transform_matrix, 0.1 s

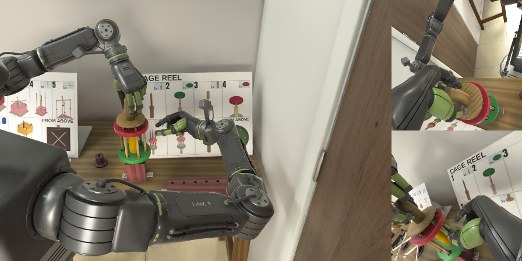R 526 -82 198, -41 85 -34, 90 43 -1, 13, tips 15 28 124, 15 68 126, 6 44 74, -10 40 66, -22 39 60. L 487 -6 274, -1 0 -100, 49 87 0, 33, tips 16 -22 125, 24 -70 125, 6 -71 126, -10 -41 59, -22 -40 53. Base. Camera -232 -503 836, 74 29 -60, 38 -93 1
right matrix: -0.141 0.901 -0.411 0.526 0.307 0.434 0.847 -0.082 0.941 -0.006 -0.338 0.198; gripper: 0.013; thumb: 0.015 0.028 0.124; index: 0.015 0.068 0.126; middle: 0.006 0.044 0.074; ring: -0.010 0.040 0.066; little: -0.022 0.039 0.060
left matrix: -0.873 0.488 -0.005 0.487 0.488 0.873 0.002 -0.006 0.006 -0.001 -1.000 0.274; gripper: 0.033; thumb: 0.016 -0.022 0.125; index: 0.024 -0.070 0.125; middle: 0.006 -0.071 0.126; ring: -0.010 -0.041 0.059; little: -0.022 -0.040 0.053
base: 0.000 0.000 0.000

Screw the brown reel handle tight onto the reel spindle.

right matrix: -0.142 0.901 -0.411 0.525 0.308 0.434 0.846 -0.081 0.941 -0.006 -0.339 0.198; index: 0.016 0.068 0.126; middle: 0.006 0.044 0.075; little: -0.021 0.039 0.060
left matrix: -0.875 0.484 -0.003 0.488 0.484 0.875 0.007 -0.005 0.006 0.005 -1.000 0.273; gripper: 0.037; thumb: 0.016 -0.020 0.125; index: 0.024 -0.073 0.125; middle: 0.006 -0.072 0.126; ring: -0.010 -0.040 0.062; little: -0.021 -0.040 0.057
